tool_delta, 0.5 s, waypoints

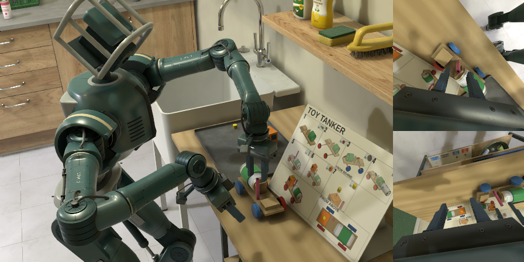R 39 861 1098, 50 85 18, -32 -1 95, 54. L 118 881 1288, 0 100 -1, -75 0 66, 39. Base. Camera 1005, -4 49 87, 100 7 0

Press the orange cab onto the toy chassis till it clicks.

R500500500 L425542460499500436533
